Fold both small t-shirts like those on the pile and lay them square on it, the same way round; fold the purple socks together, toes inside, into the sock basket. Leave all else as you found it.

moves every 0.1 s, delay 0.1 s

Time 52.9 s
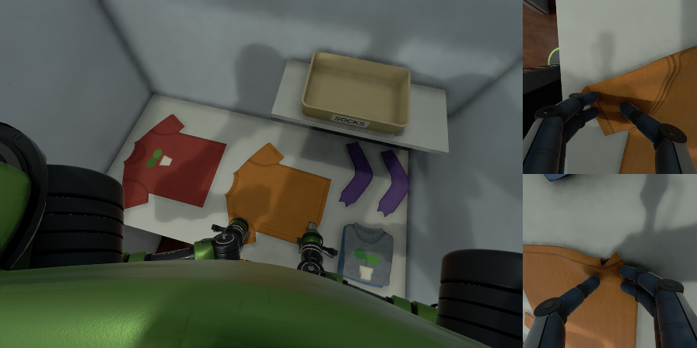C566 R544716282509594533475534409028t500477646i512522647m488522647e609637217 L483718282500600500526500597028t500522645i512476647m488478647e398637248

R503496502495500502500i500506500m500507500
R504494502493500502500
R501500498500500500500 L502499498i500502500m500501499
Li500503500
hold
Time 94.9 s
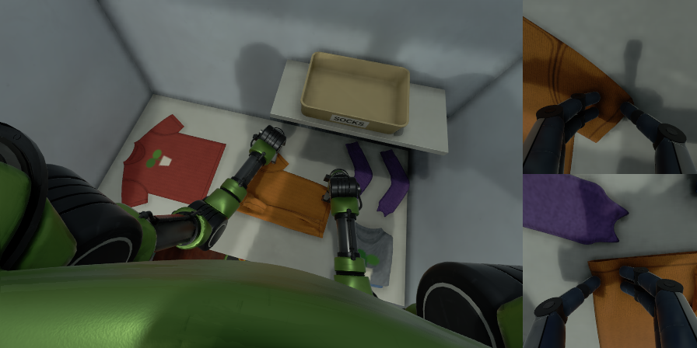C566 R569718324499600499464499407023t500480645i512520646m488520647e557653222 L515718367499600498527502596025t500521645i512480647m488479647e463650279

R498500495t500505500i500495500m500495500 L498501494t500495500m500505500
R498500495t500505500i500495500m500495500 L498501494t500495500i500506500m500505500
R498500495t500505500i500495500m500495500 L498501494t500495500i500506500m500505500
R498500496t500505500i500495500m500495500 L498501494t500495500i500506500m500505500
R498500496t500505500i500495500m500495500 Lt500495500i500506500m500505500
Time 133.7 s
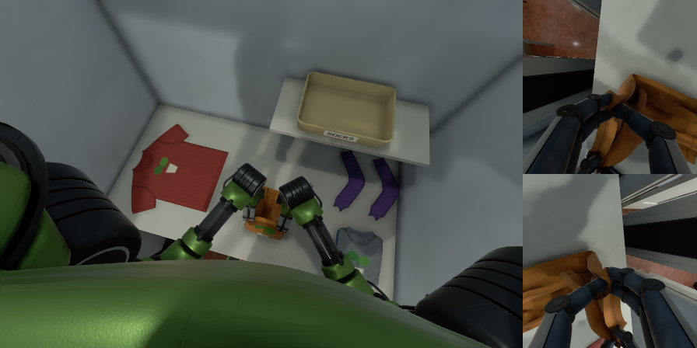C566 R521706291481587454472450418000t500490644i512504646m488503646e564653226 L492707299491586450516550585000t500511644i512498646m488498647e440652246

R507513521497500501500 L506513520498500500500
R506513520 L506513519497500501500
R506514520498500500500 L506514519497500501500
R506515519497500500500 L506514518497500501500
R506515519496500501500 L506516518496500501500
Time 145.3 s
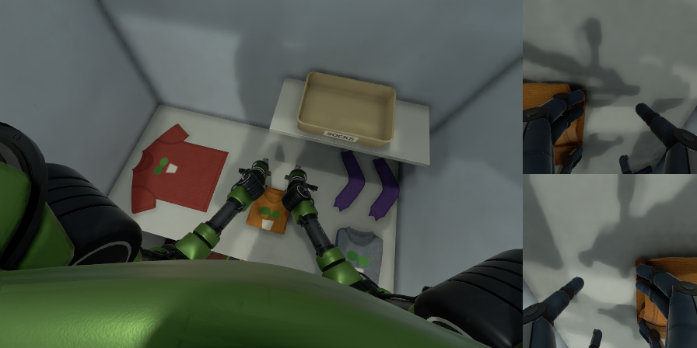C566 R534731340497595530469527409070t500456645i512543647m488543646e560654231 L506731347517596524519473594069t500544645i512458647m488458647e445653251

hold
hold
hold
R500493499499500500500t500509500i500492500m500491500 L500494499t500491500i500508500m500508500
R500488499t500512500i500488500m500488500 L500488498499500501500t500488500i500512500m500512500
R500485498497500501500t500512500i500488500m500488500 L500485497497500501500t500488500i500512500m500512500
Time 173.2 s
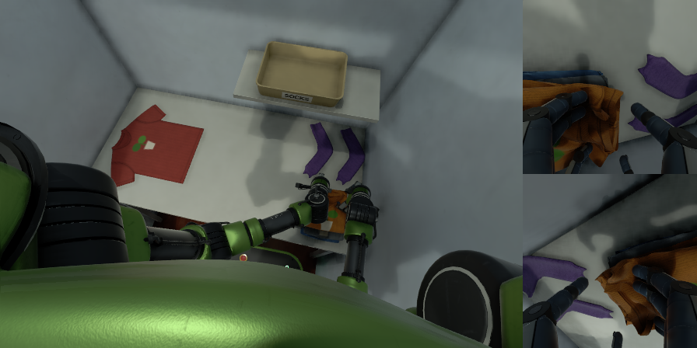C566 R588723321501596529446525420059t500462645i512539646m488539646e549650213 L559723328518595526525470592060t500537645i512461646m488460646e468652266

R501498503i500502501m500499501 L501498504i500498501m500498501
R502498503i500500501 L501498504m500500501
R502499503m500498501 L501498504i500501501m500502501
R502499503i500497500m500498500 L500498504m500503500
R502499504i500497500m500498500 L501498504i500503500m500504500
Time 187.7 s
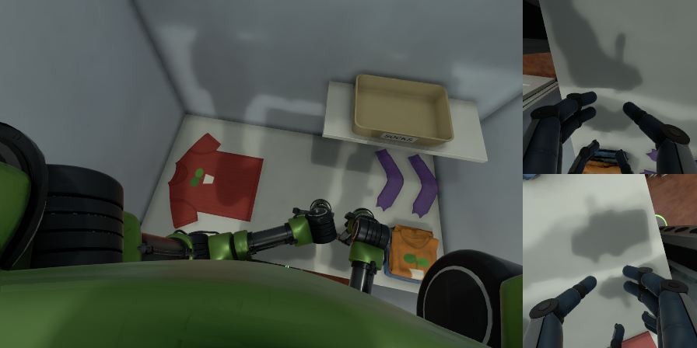C566 R577709285492600495447491416035t500474645i512525646m488525646e540641195 L552710291511599491526506596035t500526646i512474646m488474646e455653261

B514545498
B512538498
B509530498
B506523499
B504514500
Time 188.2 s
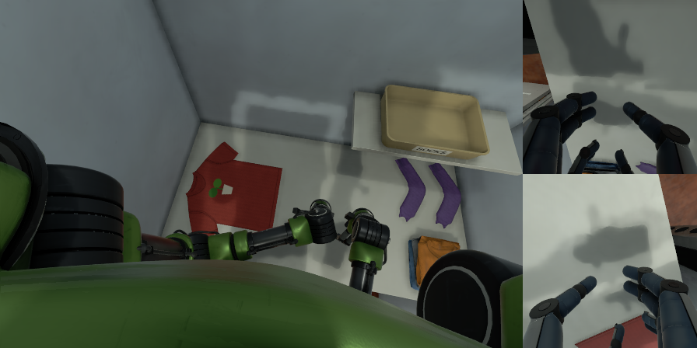C566 R577709285492600494447491416035t500474645i512525646m488525646e542641193 L552710291511599490526507596035t500526646i512474646m488474646e457653260

hold
hold
hold
hold
hold
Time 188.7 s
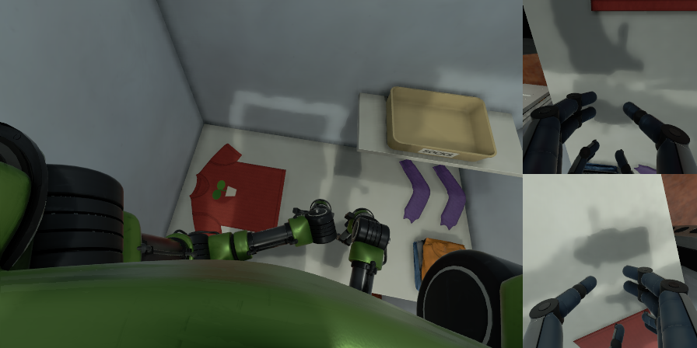C566 R576710286492600495447491415035t500474645i512525646m488525646e541641194 L551710291511599491525506596035t500526646i512474646m488474646e456654260

hold
hold
hold
hold
hold
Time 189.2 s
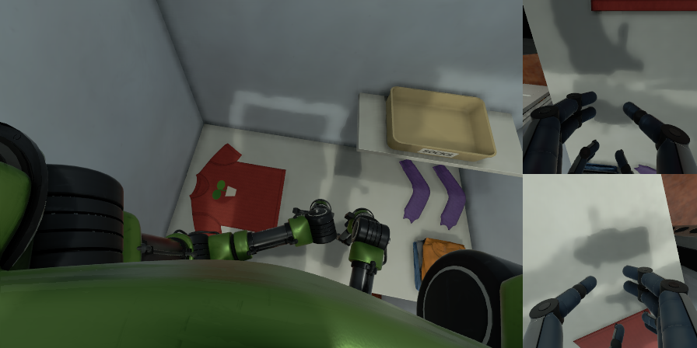C566 R577709285492600495447491415035t500474645i512525646m488525646e542641194 L551710291511599491526506596035t500526646i512474646m488474646e457653260

hold
R495498505502509506500 L488497507498492498500
R490497511503519512500 L477494514496484496500
R486496516504527518500 L466492521494477494500
R483496519504531521500 L461492524494473493500
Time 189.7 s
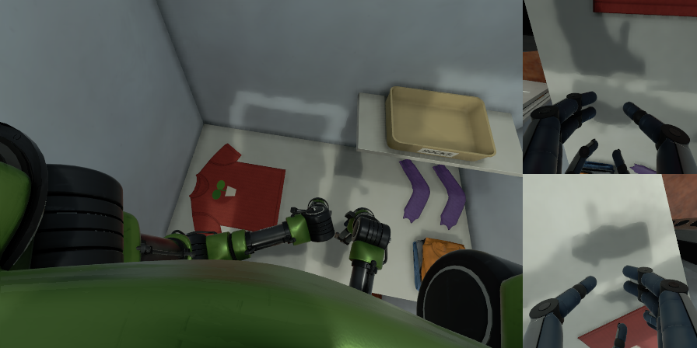C566 R575709288484599498439488422035t500473645i512525646m488525646e541642196 L547709294514598489516508598035t500526646i512474646m488474646e452654259

R482496520503532523500 L458492526494470493500
R481497522502534523500 L456493527493468494500
R480498523501534524500 L454494528493466494500
R478499523499535524500 L452495529493464495500
R477498525498535525500 L450496530494462495500
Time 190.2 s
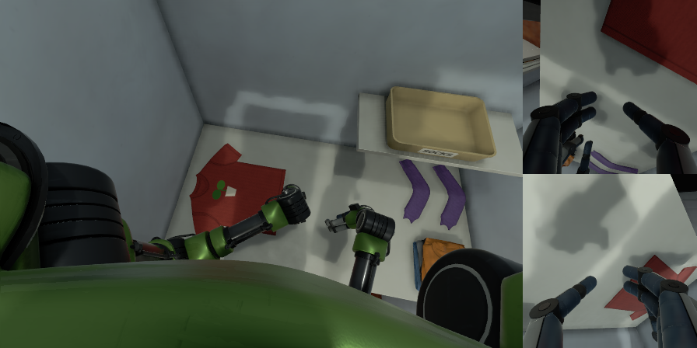C566 R567708297457589516417467455035t500473645i512525646m488525646e543645201 L531706305528595489475519595035t500526646i512474646m488474646e442653254

R476499525496534524500 L449497531494460495500
R476499527495534524500 L447498532494458495500
R474500527494533523500 L446499532494457495500
R474500528492533522500 L444500532494456495500
R472501528490532520500 L444500533495455496500
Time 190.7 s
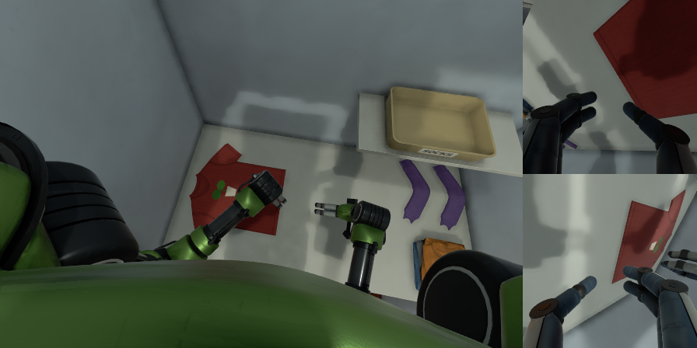C566 R557707308442573536421438498035t500473645i512525646m488525646e548648206 L510705318539592500430530565035t500526646i512474646m488474646e438652247

R471502530489531518500 L442502534495453497500
R469504532487529517500 L440505536495452497500
R468507534486528515500 L437510538495451498500
R467510536484527513500 L435514540495451499500
R466513536482527511500 L435518540494452500500
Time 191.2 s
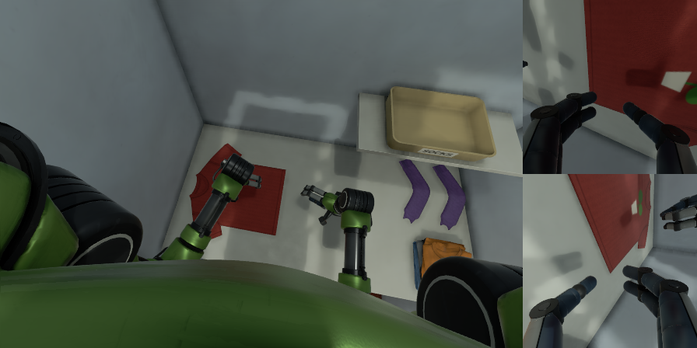C566 R546708320443566549444425535035t500473645i512525646m488525646e554651214 L489706331540590517408538513035t500526646i512474646m488474646e442652244

R467515536481527508500 L436520539493453500500
R468517534479527505500 L438522537492456501500
R469518531478527503500 L442522535491458502500
R472518527478526500500 L448522531490462503500
R475518523478526498500 L454521526490465503500
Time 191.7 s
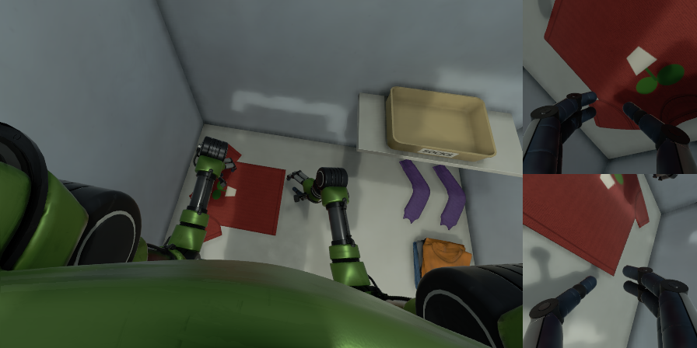C566 R532716335456575549475437573035t500473645i512525646m488525646e558654237 L461715348523593529423535447035t500526646i512474646m488474646e450654258

R478517518477526495500 L461521521489469503500
R481517514477526493500 L467520516489472504500
R484517511476524491500 L473519513488476504500
R486518509475523488500 L478519511486478505500
R489517508472520486500 L483517509485482505500
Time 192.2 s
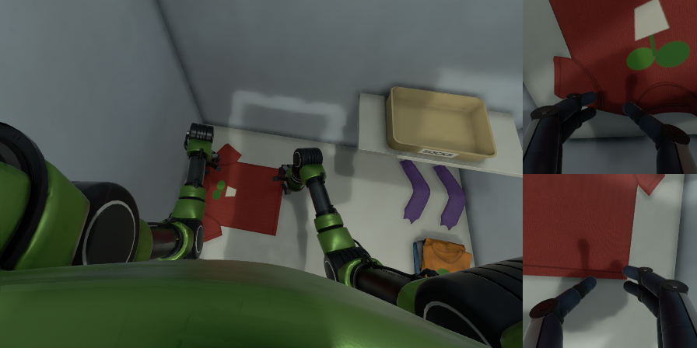C566 R524724341479591534502465594035t500473645i512525646m488525646e554651258 L446724356508598520450521416035t500526646i512474646m488474646e450652276

R490516507470518484500 L487516507485484505500
R494511505474513486500 L491512504488489503500
R497505502484508491500 L495507502492493502500
R499501498
R500499497498501499500
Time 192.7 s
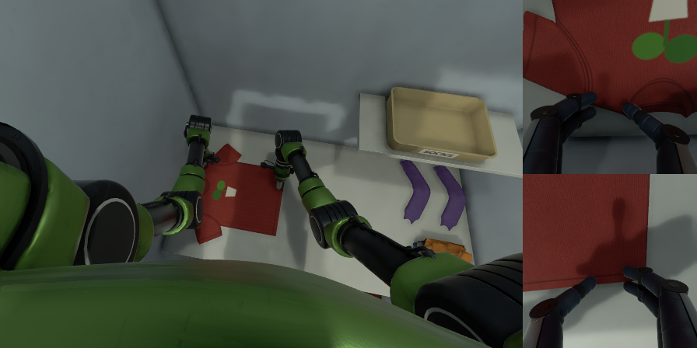C566 R522730343500600504518496598035t500473645i512525646m488525646e546642279 L442730357501600504466504406035t500526646i512474646m488474646e449648289

R501499497
hold
hold
hold
hold
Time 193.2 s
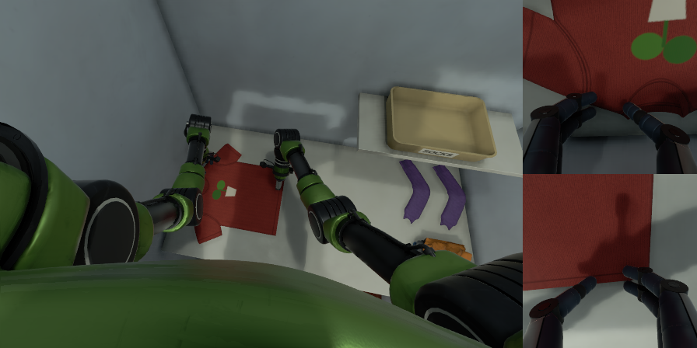C566 R521730343501600503518496598035t500473645i512525646m488525646e546642281 L441730358501600503467503406035t500526646i512474646m488474646e449648290

R501499499 L501499499
R502499499
L502499499
hold
hold
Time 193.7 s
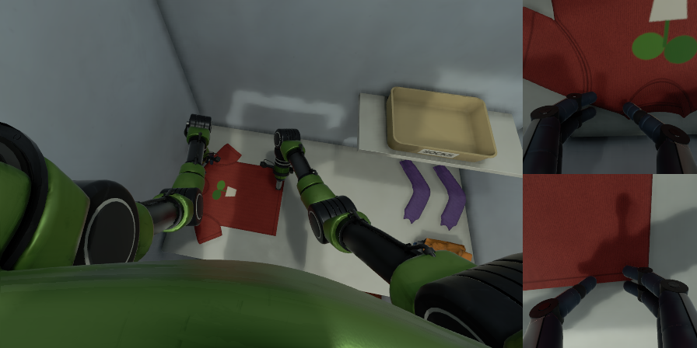C566 R522730343501600503518496598035t500473645i512525646m488525646e546642281 L442730358501600503467503406035t500526646i512474646m488474646e449648290

hold
hold
R501505499 L499504499500494500500
R502510499499500500500 L499509500499489500500
R502513499 L498513500499486500500
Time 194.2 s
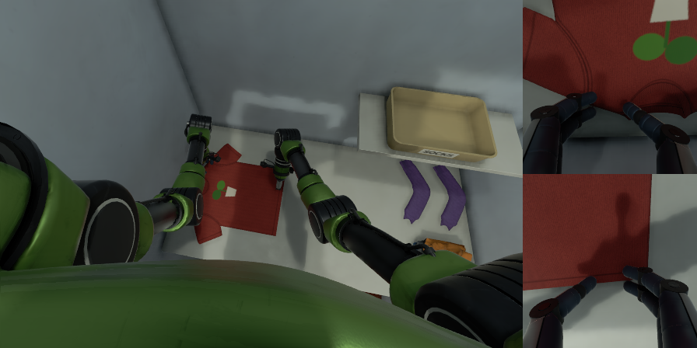C566 R522730343501600503518496598035t500473645i512525646m488525646e546641281 L442730358501600503469503405035t500526646i512474646m488474646e449648291

R502513500498500501500 L499513501499488500500
R501512500 L499512500
R501511499 L500510499
R501508499 L500508499
R501506498 L500505499
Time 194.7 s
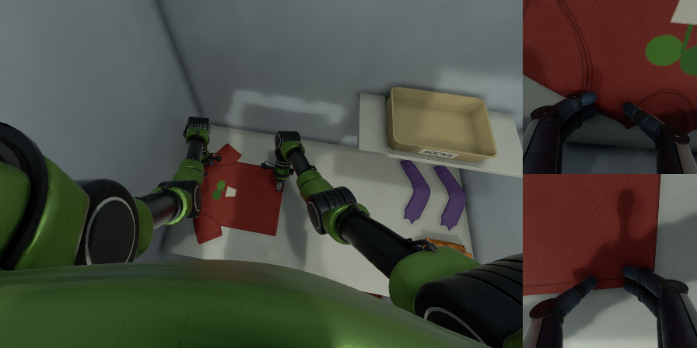C566 R522736343500600501518499598035t500473645i512525646m488525646e545638286 L441736358500600502481502402035t500526646i512474646m488474646e448646295

L501503499
hold
hold
L500501499500500500500
hold
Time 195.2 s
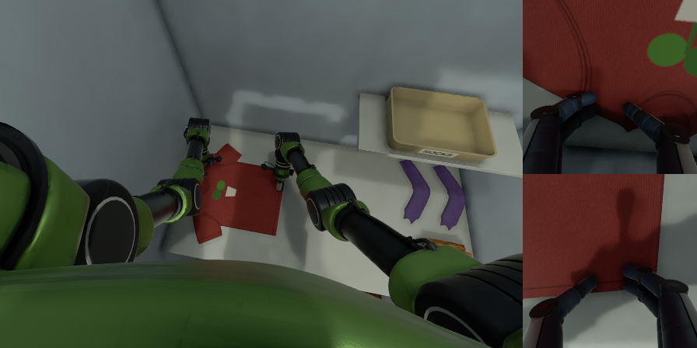C566 R522737343500600501518499598035t500474645i512525646m488525646e545638287 L441737359500600502481502402035t500526646i512474646m488474646e448646296

Ri500499500
hold
R501501499
hold
hold
Rt500501501m500499501
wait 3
Rt500506500i500496500m500494500 Lt500496500i500503500m500503500
Ri500495500 L501501499t500495500i500504500m500504500
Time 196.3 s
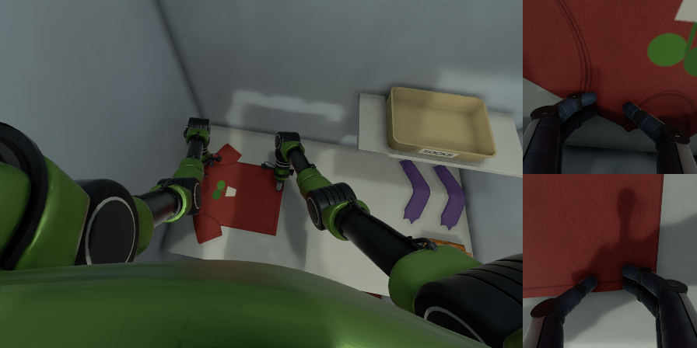C566 R522737344500600501518499598034t500474646i512525646m488525647e545638288 L441737359500600502481502402035t500526646i512474646m488475646e448645297

Rt500506499m500494499 Lt500495500m500504500
Rt500506499i500495500m500494499 Lt500495500i500504500m500504500
Rt500506500i500495500m500494500 Lt500495500i500504500m500504500
Lt500495500i500504500m500504500
Rt500504500i500495500m500495500 Lt500495500i500504500m500504500
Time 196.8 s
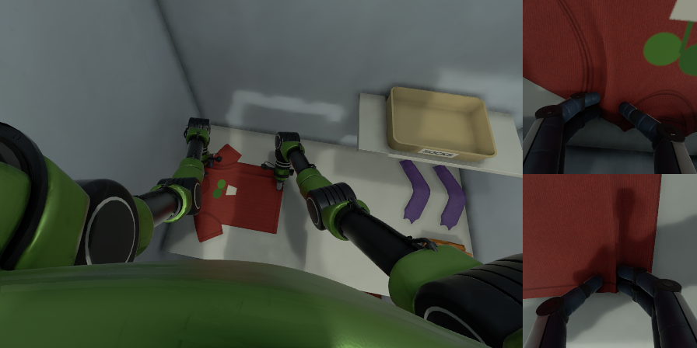C566 R522737344500600501518499598017t500483645i512518646m488516647e545638288 L441737359500600501481502402022t500519645i512480646m488480646e448645296

Rt500505500i500495500m500495500 Lt500495500i500504500m500504500
Rt500505500i500495500m500495500 Lt500496500i500504500m500504500
Rt500505500i500495500m500495500 Lt500496500i500504500m500504500
Rt500505500i500495500m500495500 Lt500496500i500504500m500504500
Rt500505500i500495500m500495500 Lt500496500i500504500m500504500
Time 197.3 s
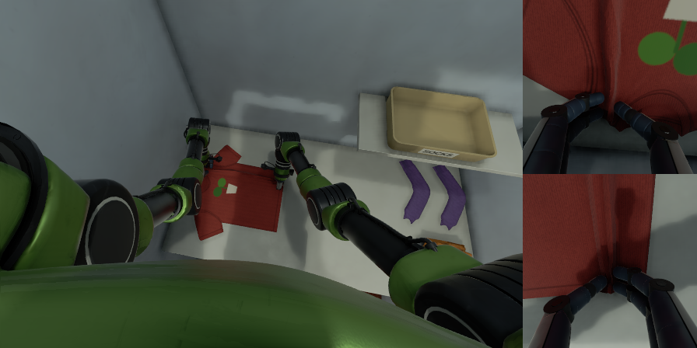C566 R522737344500600501518499598005t500488645i512512647m488510647e545638288 L441737359500600502481502402011t500513645i512485646m488486646e448645296

Rt500505500i500495500m500495500 Lt500496500i500504500m500504500
Rt500505500i500494500m500494500 Lt500496500i500504500m500504500
Rt500501500i500494500m500494500 Lt500496500i500504500m500505500
Rt500500499i500493499m500498499 Lt500496500i500504500m500505500
Ri500492499 Lt500496500i500504500m500505500
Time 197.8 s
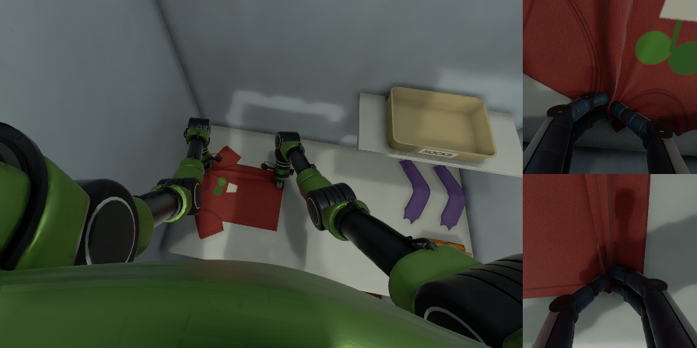C566 R522737344500600502518498598000t500491647i512507648m488506648e545638288 L441737359500600502481502402001t500508645i512490646m488491647e448646296

Rt500514494i500490495m500489495 Lt500499500i500505500m500506500
Rt500524488i500483491m500481491 Lt500500499i500505500m500506500
Rt500531481i500478486m500475486 Lt500500499i500506499m500507499
Li500507499m500505498
Lm500502499
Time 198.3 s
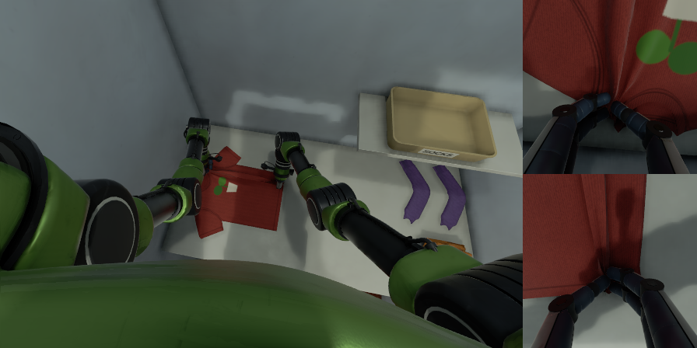C566 R522737344500600502518498598000t500492645i512504646m488505647e545638288 L441737359500600502481502402000t500510646i512494647m488495648e448645296

Lt500494497i500505497m500506497
Lt500483492i500513493m500515493
Lt500474485i500520489m500523488
Lt500471482i500523487m500525486
Lt500472483m500523487
hold
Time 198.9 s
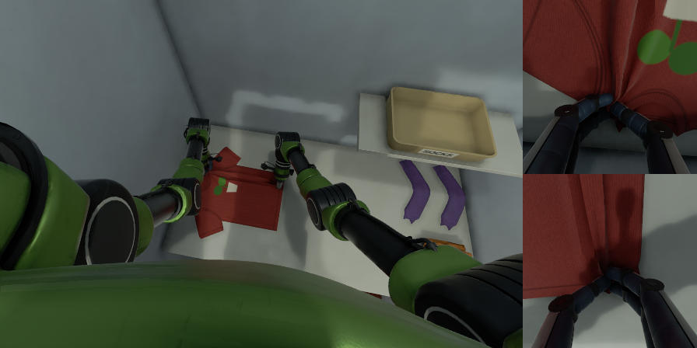C566 R522737344500600502518498598000t500493645i512504646m488505647e545638287 L441737359500600502481502402000t500509645i512496646m488497647e448646296

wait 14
R501494498504500499500 L500493499503500499500
R501486499508500498500 L500485499507500499500
R501478499512500497500 L501477500512500498500
R502472500515500497500 L501472500515500497500
R503470501517500497500 L502470501518500497500t500473483i500521488
R504469502519500497500 L503469503519500497500
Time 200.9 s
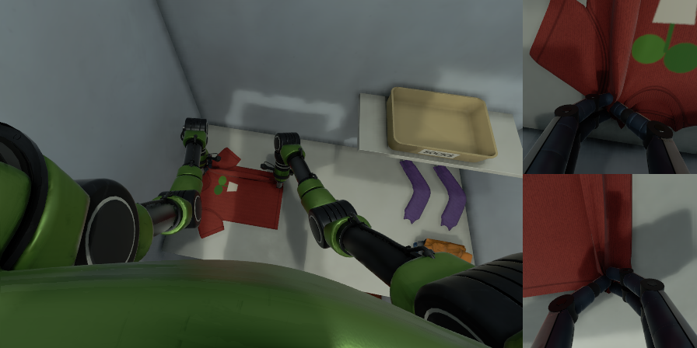C566 R523731344503599512518488598000t500493645i512503646m488505647e547644276 L441731359502599512482512402000t500509645i512496646m488497647e448649286

R504467504520500497500 L504468505520500497500
R504466505520500496500 L505466506520500496500
R505464506519500496500 L505464506519500496500
R505464506518500496500 L505463506518500496500
R505466505516500497500 L504466505516500497500
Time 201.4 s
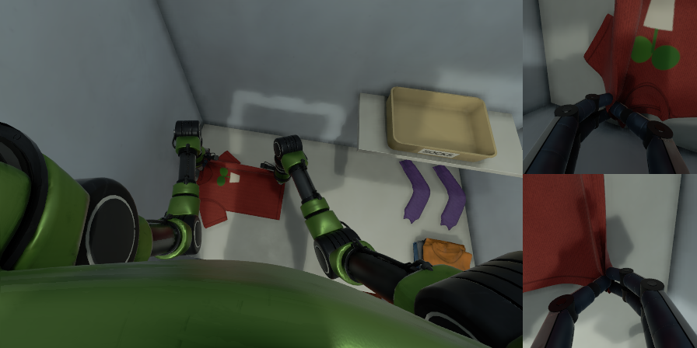C566 R524717347507591540517459590000t500493645i512503646m488505647e551651258 L443717363508591540483541410000t500508645i512496646m488497646e449653269

R504471505514500498500 L504470505514500498500
R503480503 L503480503
R502489502505500499500 L502489502505500499500
hold
hold
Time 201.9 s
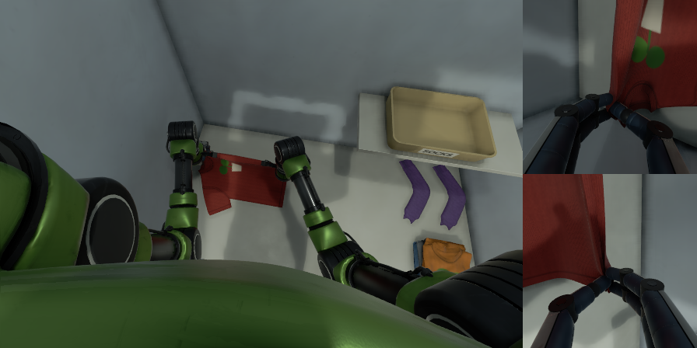C566 R525707350510584553515446583000t500493645i512503646m488505647e552652254 L444707365510584553484554417000t500508644i512496646m488497646e449654264

hold
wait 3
R501500498
L500499499
hold
hold
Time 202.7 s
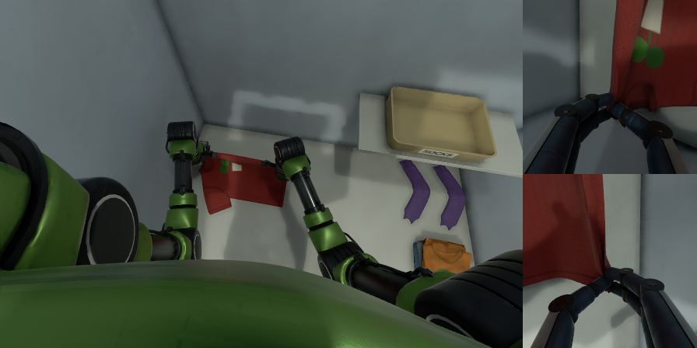C566 R526707349510584553515446583000t500493645i512503646m488505647e552652253 L444707365510584553485554417000t500508644i512496646m488497646e449654264

R502493501502500500500 L502492501502500500500
R503486504504500499500 L503485503504500500500
R505478506506500499500 L505478506506500499500
R506473508508500499500 L506474508508500499500
R507469510509500498500 L507470510509500498500
R508467511510500498500 L507467511510500498500
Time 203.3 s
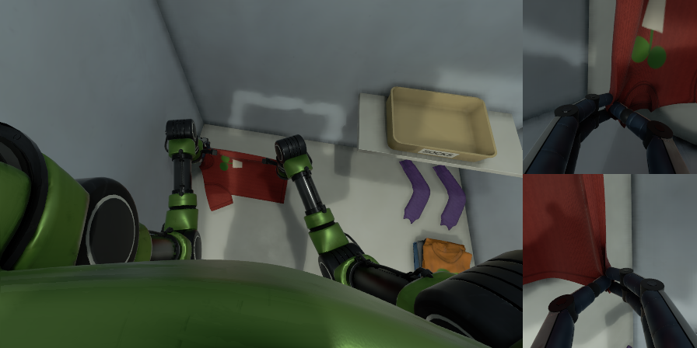C566 R527702351511581558515441580000t500493645i512503646m488505647e553652252 L446702367511581558485559420000t500508644i512496646m488497646e450654263

R508465512510500498500 L507464512510500498500
R509463513511501498500 L508462513511500498500
R509461514511501498500t500528483 L509461514511500498500
R510460515511500498500 L510460515511500498500
R510460515510500498500 L510459515510500498500
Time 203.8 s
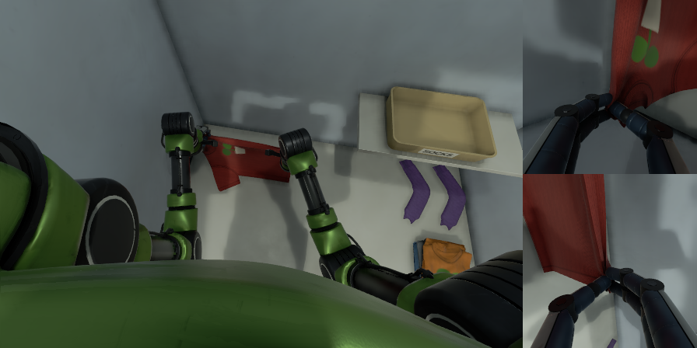C566 R530686358513571569513429570000t500493645i512503646m488505647e553652252 L449686373513571569487571430000t500508644i512496646m488497646e450654263

R510460515509500498500 L510459516509500499500
R509460515508500498500 L509460516508500499500
R509460516507500499500 L509461515507500499500
R509462515506500499500 L509463515506500499500
R509464514506500499500 L509463514506500499500
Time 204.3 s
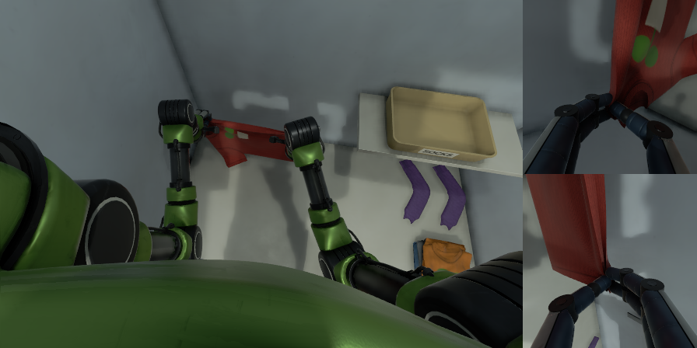C566 R534670365514562577511422561000t500493645i512503646m488505647e552652256 L453670380514562577489578439000t500508644i512496646m488497646e450653268

R509467513506500499500 L508467513506500499500
R509469512506500499500 L508468512506500499500
R508473511505501499500 L507473511505500499500
R506476509504500499500 L506476509504500499500
R504484506 L504484506
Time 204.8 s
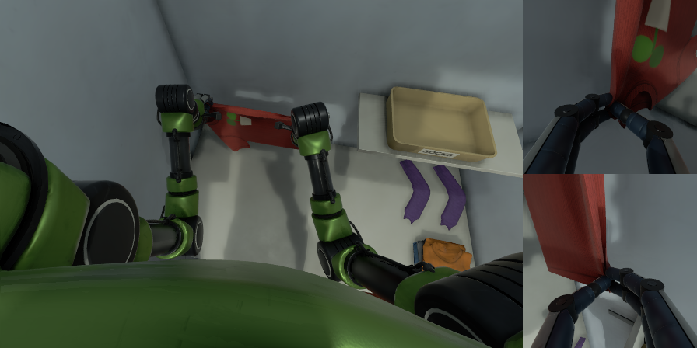C566 R537657370515556581510417555000t500493645i512503646m488506647e552650261 L456657386515556582490583445000t500508644i512496646m488497646e450652274

hold
hold
hold
hold
hold
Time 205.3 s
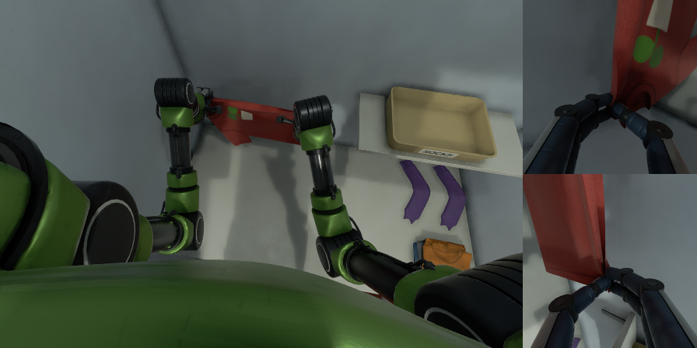C566 R538654372515555582510416554000t500493645i512503646m488506647e551650262 L457654387515555582490584446000t500508644i512496646m488497646e450652275

B500499500
B500490500
B500475500
B500461500
B500453500
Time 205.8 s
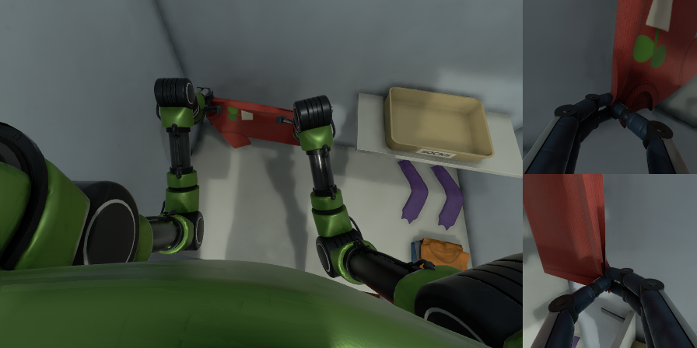C566 R540654371516555582509416554000t500493645i512503646m488506647e558650260 L458655387516555582491584446000t500508644i512496646m488497646e456652274

B500455500
B500465500
B500482500
hold
hold
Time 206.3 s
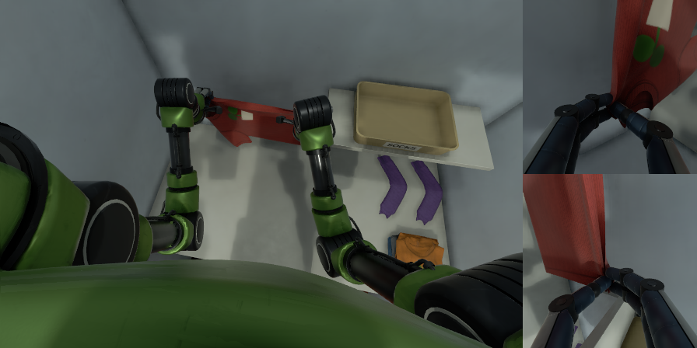C566 R536654372514555582511416554000t500493645i512503646m488506647e546650263 L454654387515555582489584446000t500508644i512496646m488497646e445652276

hold
hold
hold
hold
hold
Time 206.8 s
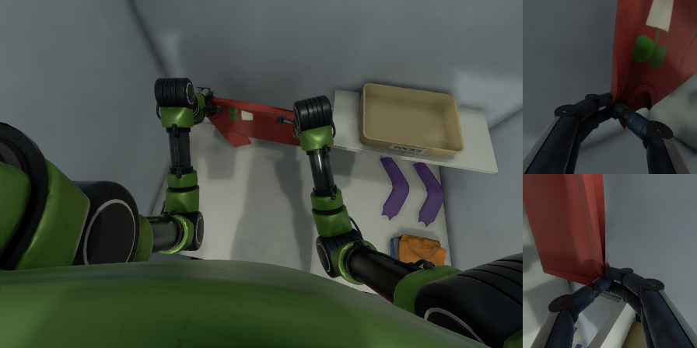C566 R538654371515555582510416554000t500493645i512503646m488506647e552650262 L457654387515555582490584446000t500508644i512496646m488497646e450652275

hold
hold
hold
hold
hold
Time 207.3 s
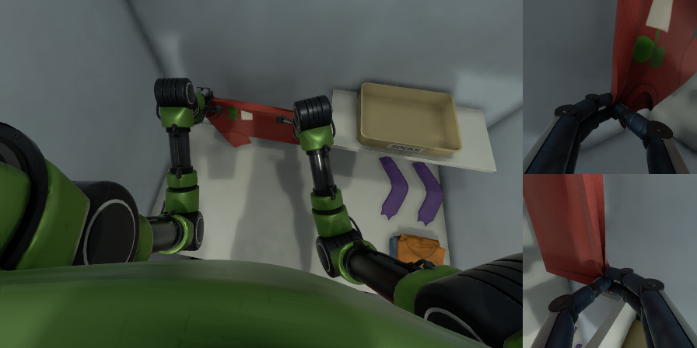C566 R538654371515555582510416554000t500493645i512503646m488506647e552650262 L457654387515555582490584446000t500508644i512496646m488497646e451652275

hold
hold
hold
hold
hold
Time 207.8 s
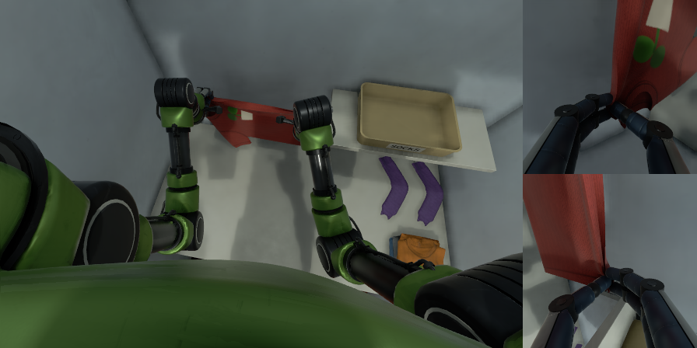C566 R538654372515555582510416554000t500493645i512503646m488506647e551650262 L457654387515555582490584446000t500508644i512496646m488497646e450652275

hold
hold
R500499510500498500500 L499499499500498500500
R500499521500496500500 L498499499499496500500
R499500529499494500500 L497500499499494500500
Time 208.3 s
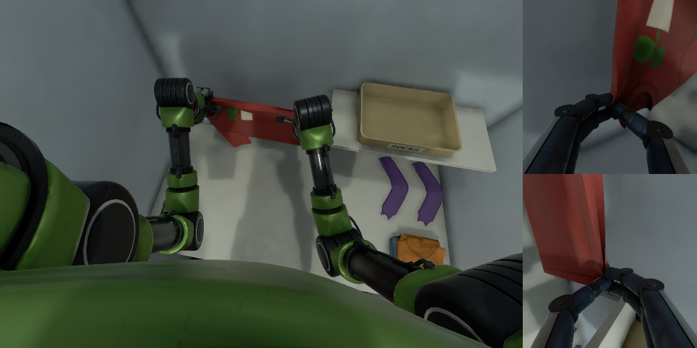C566 R538654374514555582509416554000t500493645i512503646m488506647e551649264 L456654387514555582491584446000t500508644i512496646m488497646e450652276

R500500531499493500500 L497500499499492500500
R500501528499491500500 L497501498499491500500
R500500524499491500500 L497501496499491500500
R500501517499490500500 L498501495499491501500
R500502511499490500500 L499502494499491501500
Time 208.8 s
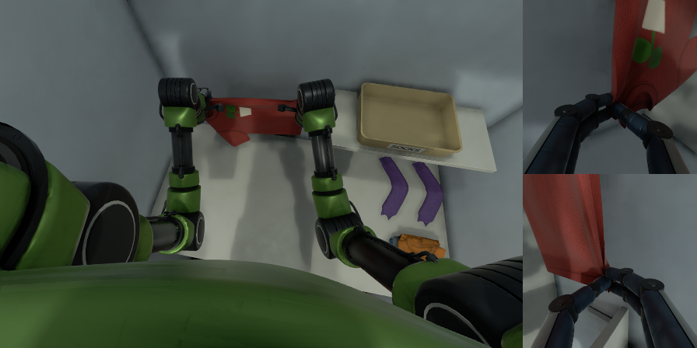C566 R537655385504557582503418557000t500493645i512503646m488506647e551646273 L455655386504556583497583444000t500508644i512496646m488497646e450652275

R501506501499492500500 L500506490498492500500
R501511491498495501500 L500510485498495500500
R501516480 L500515478498497500500
R501519473498499500500 L501519473498499500500
R501520469 L501520469
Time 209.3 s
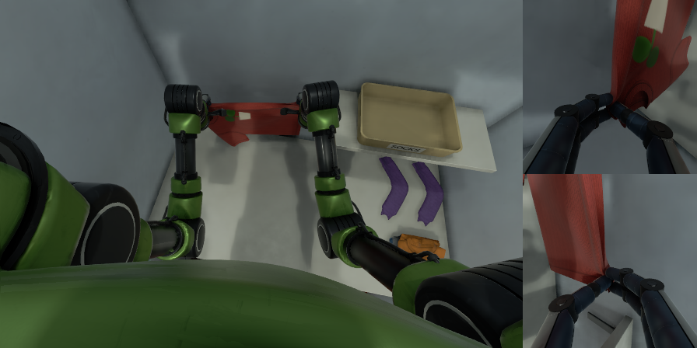C566 R537660382498559581499419559000t500493645i512503646m488506647e552648269 L454660380498559581501581441000t500508644i512496646m488497646e451653269

R501520468499500500500 L501520468499500500500
R502521468499500500500 L501521468499500500500
R502522469498500500500 L501522469
R502523469 L501523469499500500500
R501524469 L501524469499500500500
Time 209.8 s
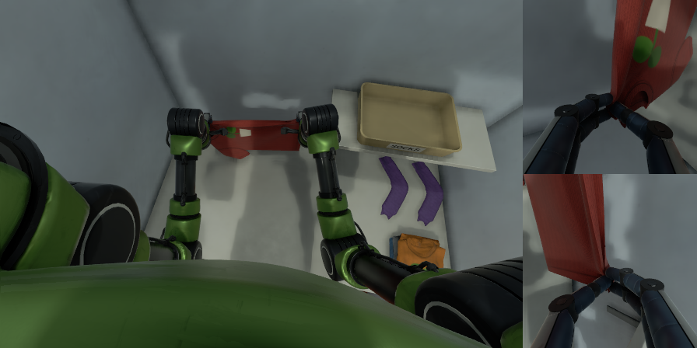C566 R537669370498560580499420560000t500493645i512503646m488506647e554651257 L455669368498560580501580440000t500508644i512496646m488497646e450654254

R501525469499500500500 L501525469499500500500
R501526469 L501526469499500500500
R501527469499500500500 L501527469499500500500
R501528469 L501527469499500500500
R501528470499500500500 L501528469498500500500
